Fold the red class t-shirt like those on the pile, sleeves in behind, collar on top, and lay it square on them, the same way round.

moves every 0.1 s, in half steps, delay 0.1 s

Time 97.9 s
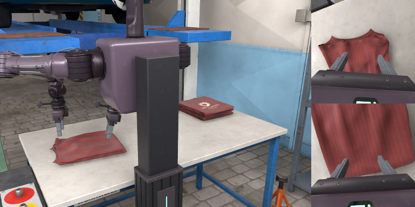C518 R436663604476596486483510598074e509558644 L379653594498600498492502600075e357556530

R505480474495530493496 L508496529499528501496e510490542
R503482467495532493500 L510498528499528501500
R503482465494530495500 L511498526499528501496
R501484460494530495500 L514498526499528501500
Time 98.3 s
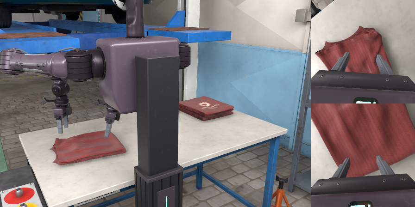C518 R436659597478597488507514599070e507559644 L381653600496600497514503599067e359554538

R503486459495530493494 L516498523499528501497
R501488460495530493500 L516498521499530501500
R500492462495532493497 L518500519499530501497
R500496465494532495500 L519500521496530502500
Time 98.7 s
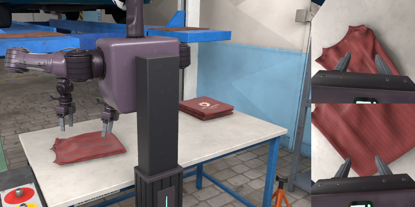C518 R436657589480597489531517594061e502562642 L385653605495600497536505593061e362554545

R499496469494532495500 L522500520494530503500
R500498473495532493500 L525500520494530503500
R498498473497532494495e474506490 L528502520496532502495
R498500473496532496500 L528502520497532503500
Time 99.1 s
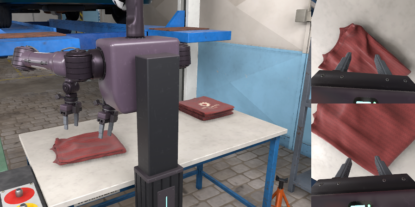C518 R435657583482598490551518584056e497564640 L389654610493600494555509583056e366553553

R499500475496532496500 L528504520497532503500
R498500476497532494500 L530504520496532502500
R498498479497532494496 L533504520496530502496
R498498479496530496500 L532504519496528502500
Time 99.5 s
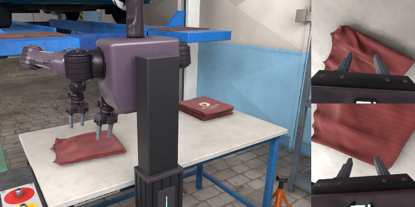C518 R434657578483598491571518568052e492568637 L395655614490599494573512567052e372553560

R499500480498528496500 L530506517496528502500
R498500482498526496500 L529504516497524503500e528496532
R497498486497522497497 L527504512497522503497
R497498489499518499500 L522502509497518503500
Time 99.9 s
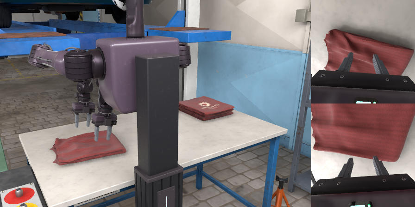C518 R433657575485599492584517552049e489570634 L401656618487599493584515551049e378553567

R500500492499516499500 L520502508499514501500
R500500492499512499500 L516502504500510500500
R500498492499508499500 L511500502500508500500
L507500501
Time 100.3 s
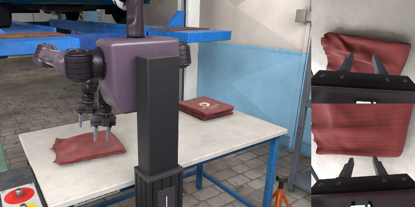C518 R433657573485599493589517543049e487571633 L404657619485599493589516544049e380553569

L503498500500502500500
hold
hold
B500499500
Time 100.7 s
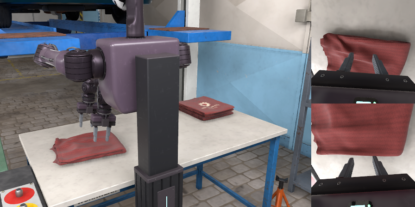C518 R433657573485599493589516543049e487571633 L405657620486599493589516543049e381553569

B500492500
B500480499
L507498501499500501500 B500466499
B500454499
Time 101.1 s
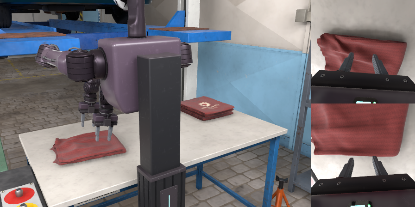C518 R441657578486599493589516543049e495571638 L413657625486599493589516543049e388553574

B500447498
B500445498
B500448498
B500455499
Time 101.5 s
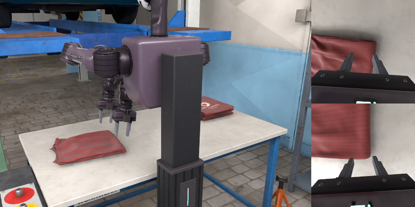C518 R463657592485599493589517542049e516571650 L436657638485599493589517542049e409553587

R494500495501500499500 B500465499
B500479500
B500492500
hold
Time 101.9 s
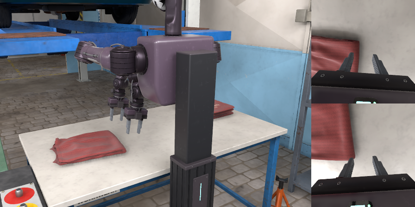C518 R470657596485599493589517542049e524571655 L443657643485599493589517542049e417553592

hold
hold
hold
hold
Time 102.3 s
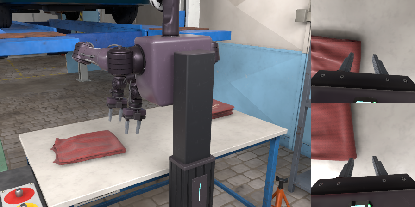C518 R469657595486599493589516543049e524571655 L441657642485599493589516542049e417553592

hold
hold
hold
R497500494 L497502494
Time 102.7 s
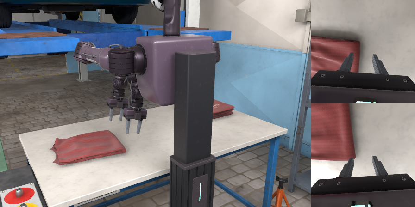C518 R469657595485599493589516542049e524571655 L442657642485599493589516542049e417553592

R491502492 L495504493
R487506488 L492506490
R484508485 L490510488
R478512483 L485516487
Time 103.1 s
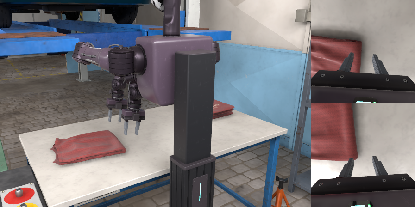C518 R465659593486599493589516542049e521572653 L439659640485599493589516542049e416554591

R476516481 L485518487
R476520481 L487520485500498500500
R476522481 L487524485
R481524485 L490528488
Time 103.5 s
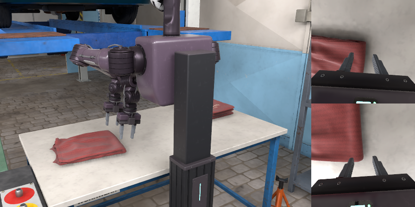C518 R460663589486599493589516543049e516575648 L436664637485599493589516543049e414556589

R487528491500500503500 L494528492
R494530495 L498528496
R500530497 L503528500
R501528499 L503528500
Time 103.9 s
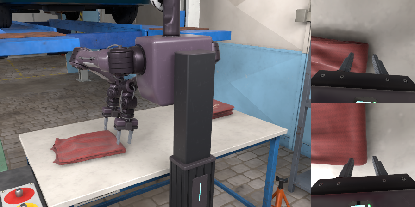C518 R458669588485599493589517543049e515578645 L435670636485599493589516543049e414560589

R503528500 L501526499
R501524499 L503522497
R503522500 L501516499
R504516498 L503512500
